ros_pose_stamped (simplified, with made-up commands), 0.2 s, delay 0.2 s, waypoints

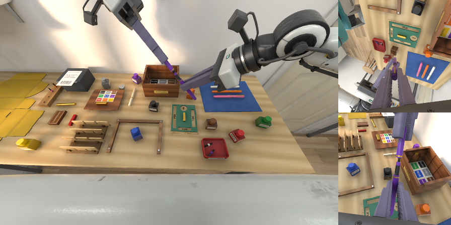R 441 -58 182, 30 64 -71, 91 -42 0, 12. L 476 20 260, -30 -64 -71, 89 9 -45, 13. Base. Head 0 56. Camera 141 0 454, 56 0 -83, 0 -100 0
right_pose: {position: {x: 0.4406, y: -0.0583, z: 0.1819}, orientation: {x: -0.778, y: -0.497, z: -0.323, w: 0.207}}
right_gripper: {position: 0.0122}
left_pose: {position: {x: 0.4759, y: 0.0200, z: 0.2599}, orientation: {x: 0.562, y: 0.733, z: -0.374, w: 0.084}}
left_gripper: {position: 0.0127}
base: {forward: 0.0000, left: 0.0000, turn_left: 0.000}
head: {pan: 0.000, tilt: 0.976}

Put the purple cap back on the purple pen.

right_pose: {position: {x: 0.4410, y: -0.0581, z: 0.1819}, orientation: {x: -0.781, y: -0.494, z: -0.321, w: 0.207}}
right_gripper: {position: 0.0002}
left_pose: {position: {x: 0.4752, y: 0.0178, z: 0.2571}, orientation: {x: 0.567, y: 0.730, z: -0.372, w: 0.085}}
left_gripper: {position: 0.0000}
base: {forward: -0.0001, left: 0.0000, turn_left: 0.000}
head: {pan: -0.002, tilt: 0.976}
